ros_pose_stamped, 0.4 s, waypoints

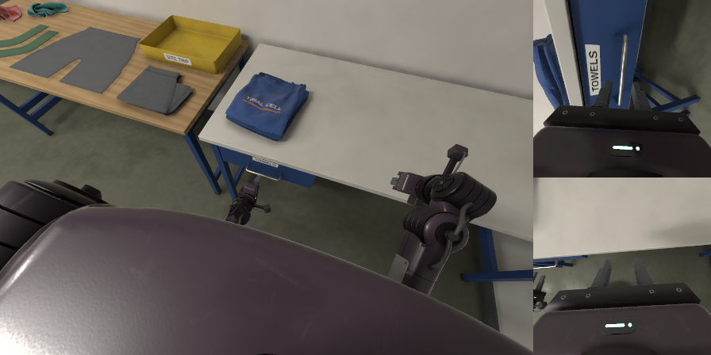R 478 -253 990, 55 0 -84, 0 -100 0, 40. L 477 192 707, 91 0 -42, -42 0 -91, 36. Base. Head 20 62. Camera 113 23 1498, 44 16 -88, 34 -94 0
right_pose: {position: {x: 0.4778, y: -0.2533, z: 0.9900}, orientation: {x: -0.958, y: 0.000, z: -0.286, w: 0.002}}
right_gripper: {position: 0.0405}
left_pose: {position: {x: 0.4765, y: 0.1922, z: 0.7068}, orientation: {x: -0.597, y: 0.596, z: -0.380, w: 0.379}}
left_gripper: {position: 0.0358}
base: {forward: 0.0000, left: 0.0000, turn_left: 0.000}
head: {pan: 0.350, tilt: 1.081}

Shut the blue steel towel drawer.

right_pose: {position: {x: 0.4784, y: -0.2537, z: 0.9897}, orientation: {x: -0.958, y: 0.000, z: -0.286, w: 0.002}}
left_pose: {position: {x: 0.4120, y: 0.1921, z: 0.7472}, orientation: {x: -0.597, y: 0.596, z: -0.379, w: 0.380}}
left_gripper: {position: 0.0758}
base: {forward: 0.0001, left: 0.0000, turn_left: 0.000}
